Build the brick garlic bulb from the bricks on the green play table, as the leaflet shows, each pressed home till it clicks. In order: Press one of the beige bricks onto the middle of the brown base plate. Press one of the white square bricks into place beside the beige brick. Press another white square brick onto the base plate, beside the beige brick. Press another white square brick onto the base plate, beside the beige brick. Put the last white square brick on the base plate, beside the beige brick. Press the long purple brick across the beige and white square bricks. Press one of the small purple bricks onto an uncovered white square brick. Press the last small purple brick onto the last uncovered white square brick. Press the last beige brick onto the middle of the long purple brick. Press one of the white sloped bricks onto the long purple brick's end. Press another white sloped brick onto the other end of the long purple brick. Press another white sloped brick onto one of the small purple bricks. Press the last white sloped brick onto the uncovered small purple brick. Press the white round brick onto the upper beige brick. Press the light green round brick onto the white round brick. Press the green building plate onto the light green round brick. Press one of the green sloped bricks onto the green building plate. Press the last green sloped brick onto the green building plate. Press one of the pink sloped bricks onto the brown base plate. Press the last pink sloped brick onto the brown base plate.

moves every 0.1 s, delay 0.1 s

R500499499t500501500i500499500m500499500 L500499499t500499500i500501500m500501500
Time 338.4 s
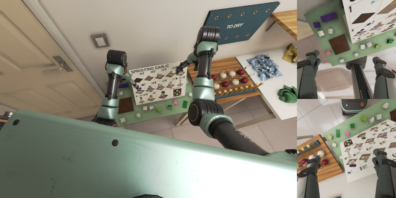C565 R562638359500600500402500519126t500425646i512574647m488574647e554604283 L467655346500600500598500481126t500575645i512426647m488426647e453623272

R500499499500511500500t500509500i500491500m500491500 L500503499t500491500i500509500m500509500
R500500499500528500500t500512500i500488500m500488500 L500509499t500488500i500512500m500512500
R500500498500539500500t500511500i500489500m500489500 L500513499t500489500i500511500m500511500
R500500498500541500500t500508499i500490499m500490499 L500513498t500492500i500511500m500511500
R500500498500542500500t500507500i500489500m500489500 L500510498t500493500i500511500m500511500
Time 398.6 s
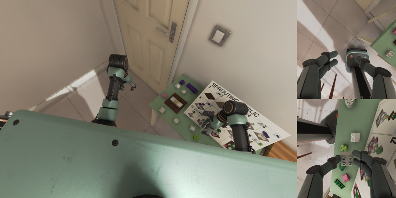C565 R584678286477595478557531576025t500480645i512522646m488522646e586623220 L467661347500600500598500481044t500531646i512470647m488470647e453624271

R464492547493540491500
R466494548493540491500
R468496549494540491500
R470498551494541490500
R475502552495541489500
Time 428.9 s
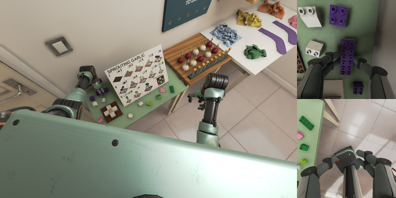C565 R573661319500600500582500443047t500467645i512532646m488531646e558625244 L410699363500600499452500588029t500524646i512479647m488479647e419612289

Lt500472488i500521492m500520493
L501492498t500474488
L502482497
L505474490
L511472479499499500500
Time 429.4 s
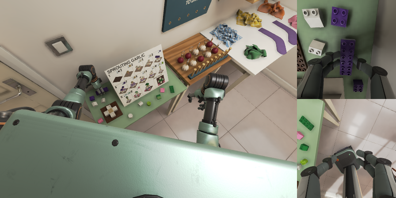C565 R573661319500600500582500443047t500467645i512532646m488531646e558625244 L410696363500600499453500588025t500522645i512480646m488479646e418613287

L519477465498498500500
L526484456498498500500
L529491450498497499500
L530496448
L528499451499498499500
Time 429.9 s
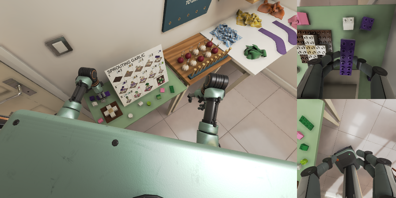C565 R573661319500600500582500443047t500467645i512532646m488531646e558625245 L421685345500600498450502586025t500522645i512480646m488479646e412618267

L524502456499497498500
L519505464
L514508472500499499500
L509507482
L504503492
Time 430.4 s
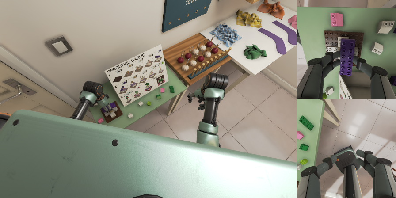C565 R573661320500600500582500443047t500467645i512532646m488531646e558625245 L432687324502600497447503585025t500522645i512480646m488479646e413621248

hold
hold
hold
hold
hold
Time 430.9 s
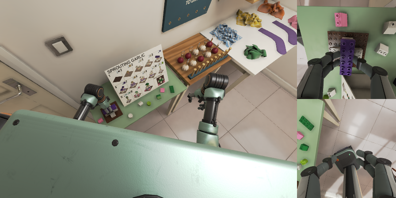C565 R573661320500600500582500443047t500467645i512532646m488531646e558625245 L433688322502600497447504584025t500522645i512480646m488479646e414621247

L500500499
hold
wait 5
L500502499501499500500
L500505499501498501500
L501506498
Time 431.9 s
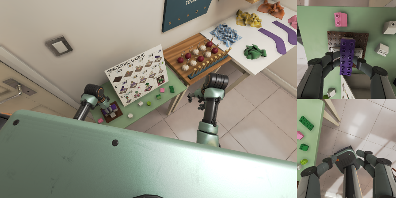C565 R573661320500600500582500443047t500467645i512532646m488531646e558625245 L433689322502600497446503584025t500522645i512480646m488479646e414621246

L501504499
L500503499
L500502499
L500501499
hold
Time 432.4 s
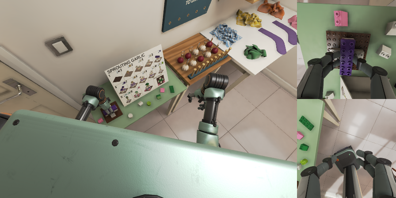C565 R573661320500600500582500443047t500467645i512532646m488531646e558625245 L433692322501600498445503584025t500522645i512480646m488479646e415622246

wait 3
Lt500487496i500511497m500511497
Lt500501500i500501500m500501500
Lt500502500i500499500m500499500
Lt500502500i500497500m500497500
Lt500503500i500496500m500496500
Lt500504500i500494500m500495500
Lt500505500
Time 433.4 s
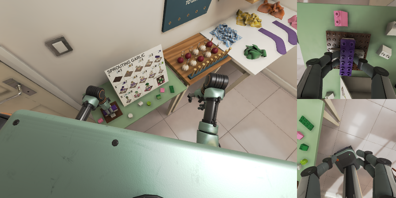C565 R573661320500600500582500443047t500467645i512532646m488531646e558625245 L433692322501600498445503584033t500526645i512476647m488475647e415622246

Lt500502501
hold
hold
L500496499
L501491499
L499487500t500501500
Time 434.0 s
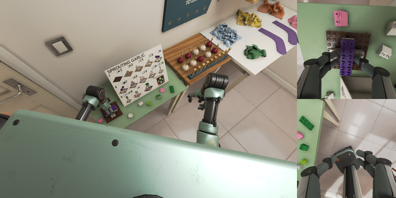C565 R573661320500600500582500443047t500467645i512532646m488531646e558625245 L433692322501600498445503584039t500529646i512472647m488472647e415622246

L496487500
L490489502501500500500
L483494505502501501500
L480498506
L484501505501501501500
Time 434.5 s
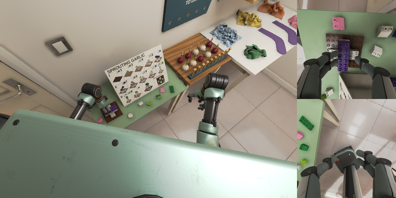C565 R573661320500600500582500443047t500467645i512532646m488531646e558625245 L429686323500600499446501584040t500529646i512472647m488472647e409619247

L491503503
L497506500
L500508499
L501511499
L500513499500500500500
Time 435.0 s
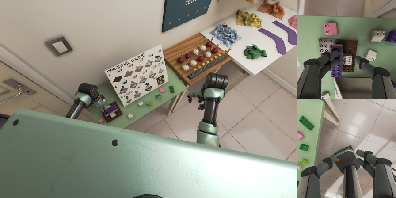C565 R573661320500600500582500443047t500467645i512532646m488531646e558625245 L424688325500600500446500584039t500529646i512473646m488473646e407618249

L500512499
L500506500m500497502
L500499500m500496503
L500493499i500497502
L500490499i500498501m500497502
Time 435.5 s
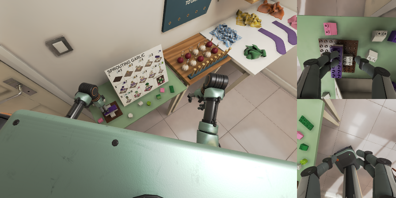C565 R573661320500600500582500443047t500467645i512532646m488531646e558625245 L424689325501600499447501585040t500529646i512472646m488473646e407618249

L506490501i500501500m500499501
L516493507i500501499m500501499
L523497513m500502499
L524501515
L518504511
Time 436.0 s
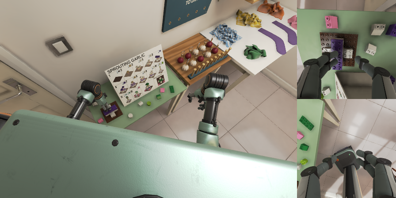C565 R573661320500600500582500443047t500467645i512532646m488531646e558625245 L430686328500600500446500584041t500529646i512472647m488471647e412621251

L509507504
L502510500
L500512499
L500513498
L499511498
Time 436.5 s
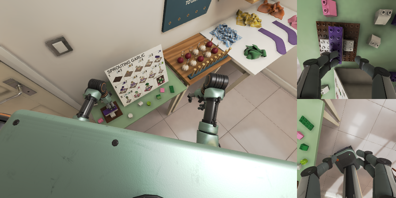C565 R573661320500600500582500443047t500467645i512532646m488531646e557625245 L434689332500600500447500585039t500529646i512473646m488473646e419623255

L498506499i500498502
L498498499m500498502
L498493498i500497502m500497502
L499490498
L494491496m500500501
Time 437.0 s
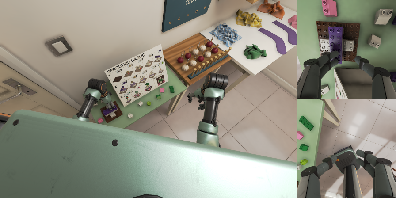C565 R573661320500600500582500443047t500467645i512532646m488531646e558625245 L434688331500600499447501584041t500529646i512472647m488471647e419623254

L483495494i500501500m500501500
L480499494
L488499497m500501499
hold
hold
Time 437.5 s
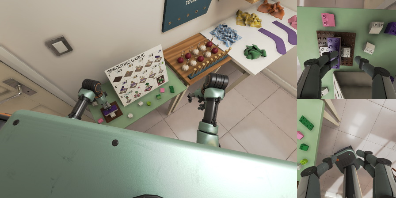C565 R573661320500600500582500443047t500467645i512532646m488531646e558625245 L428686330500600500446500584040t500529646i512472647m488472647e412620252

L501499499
hold
hold
hold
hold
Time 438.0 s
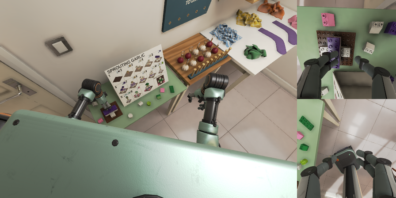C565 R573661320500600500582500443047t500467645i512532646m488531646e558625245 L428686330500600500446500584040t500529646i512472647m488472647e411620252

hold
L500501499
L500503499
L500506499
L501508499
L501509499
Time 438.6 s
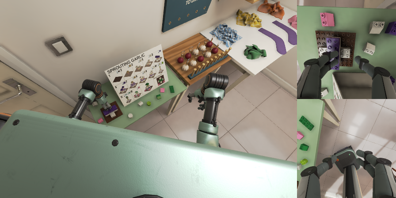C565 R573661320500600500582500443047t500467645i512532646m488531646e558625245 L428688330500600500447500584040t500529646i512472647m488472647e412621252

L500512499
Li500498501
L499511500m500497502
hold
L499509500i500496503m500496503
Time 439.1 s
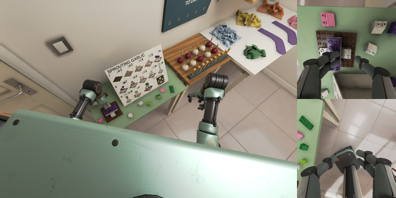C564 R572661320499600500582501443047t500467645i512532646m488531646e557625246 L428689331500600499447501585038t500529646i512474645m488474645e412621254

L499504500
L500498500i500496503m500496503
L500495499m500496503
L501493498i500497502
L503493495i500499500m500499500
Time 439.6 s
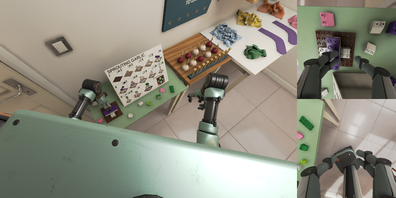C565 R573661320500600500582500443047t500467645i512532646m488531646e558625245 L428688330500600499447501585042t500529646i512471648m488471648e412621252

L505495491i500502499m500502499
L506499490m500503498
L505502492
L503506495
L501508498
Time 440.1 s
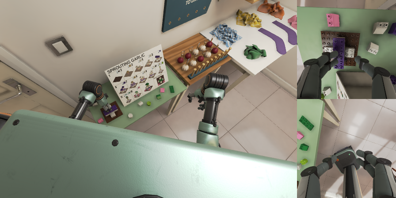C565 R573661320500600500582500443047t500467645i512532646m488531646e558625245 L430687327500600500446500584040t500529646i512472647m488472647e412621249

L500510499
L500512499
Lm500499501
L499511500
hold
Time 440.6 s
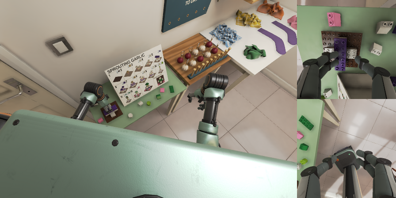C564 R572661320499600500582501443047t500467645i512532646m488531646e557625246 L430689327500600499447501585039t500529646i512473645m488474645e413621251

Lm500497502
L499505500i500498503m500497503
L499500500
L499500500m500496503
hold
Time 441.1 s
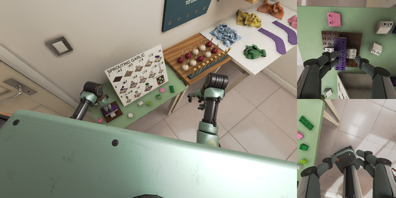C565 R573661320500600500582500443047t500467645i512532646m488531646e557625245 L430688326500600499447501585040t500529646i512472647m488473647e413621250

hold
hold
L496493501501499500500t500502499i500498500m500495500
L491485505501497500500i500497500
L480487512500486500500t500501500i500499499m500498499
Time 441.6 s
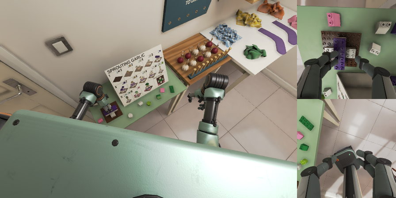C565 R573661320500600500582500443047t500467645i512532646m488531646e557625245 L430687327500600499446501584042t500530646i512471648m488470648e412621250

L471494517500474500500m500501499
L468501518500467500500m500502499
L469503518500464501500
L471504518501463501500
L472503517501463500500
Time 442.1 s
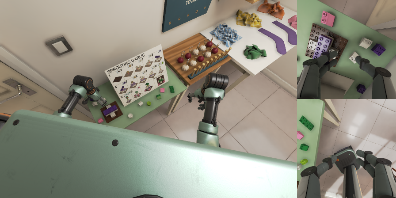C565 R573661320500600500582500443047t500467645i512532646m488531646e558625245 L416685335500600499414501552044t500531646i512470647m488469647e403615258

L472503516500462500500
L472504517500463500500
L471505517500465501500
L470505517501469501500
L475507514501478500500
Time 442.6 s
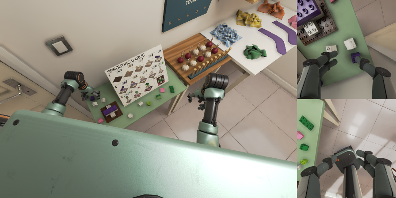C565 R573661319500600500582500443047t500467645i512532646m488531646e558625245 L400688345500600499401500485044t500531646i512470647m488470647e400611267

L482508511500487500500
L491505505500495501500
hold
hold
hold
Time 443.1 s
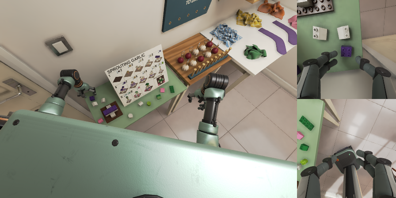C565 R573661319500600500582500443047t500467645i512532646m488531646e558625244 L392691350500600500407500464044t500531646i512470647m488470647e401610273

hold
hold
L501499500
L502499500
hold
L501498499
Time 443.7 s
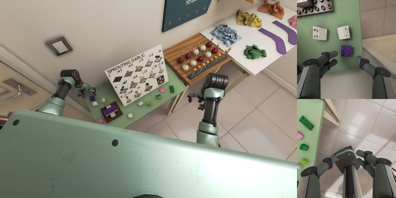C565 R573661319500600500582500443047t500467645i512532646m488531646e558625245 L392691350500600500407500464044t500531646i512470647m488470647e401610274

hold
hold
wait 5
L500508498
L500517498500499500500
L501518498
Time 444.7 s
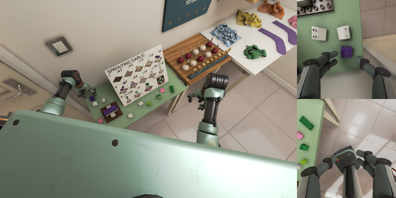C565 R573661319500600500582500443047t500467645i512532646m488531646e558625245 L392694350500600499407500464044t500531646i512470647m488470647e401610274

L501513499
L501509499
L500505499
hold
hold
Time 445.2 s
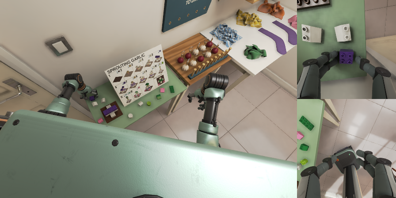C565 R573661319500600500582500443047t500467645i512532646m488531646e558625245 L392700349500600500407500463044t500531646i512470647m488470647e405612277

hold
Lt500495500i500506500m500505500
hold
Lt500495500m500505500
Lt500494500i500506500m500505500
Lt500495500i500506500m500505500
Lt500495500i500506500m500505500
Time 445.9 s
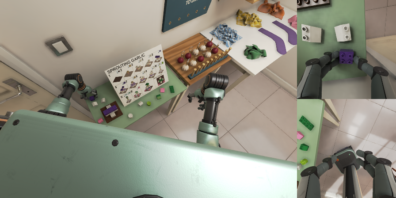C565 R573661319500600500582500443047t500467645i512532646m488531646e558625245 L392700350500600500407500463032t500525646i512476647m488475647e405612277

Lt500500499i500500499m500505500
Lt500489496i500508497m500507498
Lt500479491i500515494m500514495
Lt500472487i500521492m500519492
L502493499t500473488i500521492
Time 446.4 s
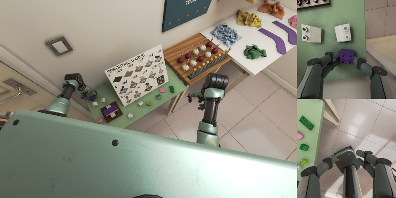C565 R573661319500600500582500443047t500467645i512532646m488531646e558625245 L392700350500600500407500463026t500522645i512479646m488478647e405612277

L504483499
L509473497t500477490i500519493m500518493
L518468494500498500500t500483493i500515495m500514495
L530468492500496500500t500481493i500516495m500515495
L541472490500493499500t500479492i500518494m500517494
